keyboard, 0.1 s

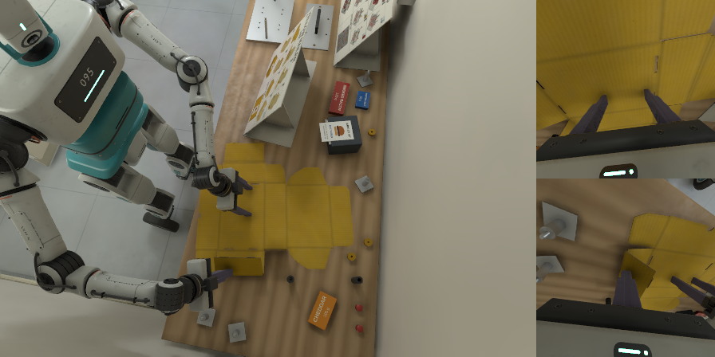R -162 969 34, 37 90 22, -8 -21 97, 0. L -108 1016 280, 35 94 0, 1 0 100, 86. Base. Camera 1815, -3 94 34, 100 4 0

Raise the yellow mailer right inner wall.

R> r8 w12 k1
